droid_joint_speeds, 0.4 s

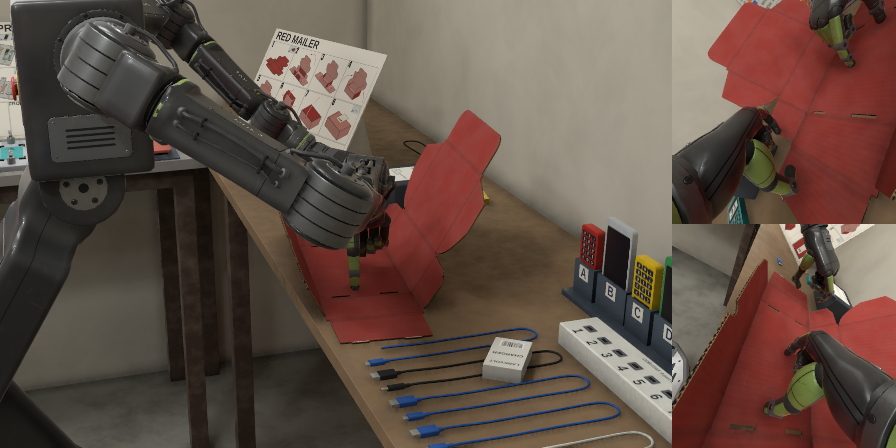R joints 57 33 -85 98 65 -43 -6, 425 -13 816, 0 2 -100, 33 94 1, 57, tips 15 -4 124, 15 92 126, 6 44 74, -10 40 66, -21 39 60. L joints 74 60 -115 106 -10 -17 77, 490 213 837, 35 -5 -94, -68 67 -29, 35, tips 15 -13 111, 15 -81 112, 6 -44 74, -10 -40 66, -21 -39 60. Torso joints 457. Base. Camera -49 -1480 1471, 27 90 -35, 96 -29 -1

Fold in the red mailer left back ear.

[0.00, 0.00, 0.00, 0.00, 0.00, 0.00, 0.00, 0.45, 0.001, 0.005, 0.002, 0.001, 0.003, 0.001, 0.000, 0.000, 0.000, 0.000, 0.000, 0.000, 0.000, 0.000, 0.000, -0.65, -0.02, 0.81, -0.33, -0.70, 0.68, -0.09, 0.64, 0.000, 0.000, 0.000, 0.000, 0.000, 0.000, 0.000, 0.000, 0.000, 0.000, 0.000, 0.000, 0.000, 0.000, 0.000, 0.000, 0.000, 0.000, 0.000]
